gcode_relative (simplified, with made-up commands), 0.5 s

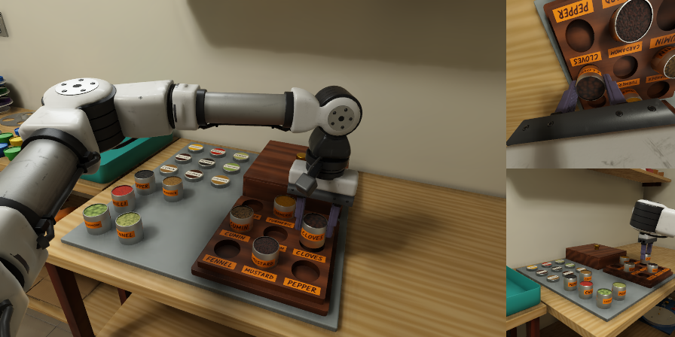R 705 -208 944, 0 0 -100, 5 100 0, 47. Base. Camera 242 -204 1302, 85 22 -48, 28 -96 5

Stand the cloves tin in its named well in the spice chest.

G91 G1 X1.3 Y-2.1 Z-4.8 A0.0 B0.0 C0.0 S30.5
